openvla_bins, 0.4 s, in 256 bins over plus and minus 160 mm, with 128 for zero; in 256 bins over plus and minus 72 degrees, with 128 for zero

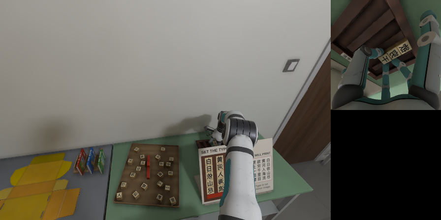R 357 248 1075, 0 81 59, 99 -6 8, 30, tips 0 -22 147, 101 -33 138, 13 19 146, -14 19 147, -107 -35 135. Base. Camera 876, 0 -81 -58

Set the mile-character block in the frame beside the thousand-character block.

128 120 122 128 128 128 54 128 126 128 128 128 128 129 129 128 127 129 128 128 128 128 128 128 128
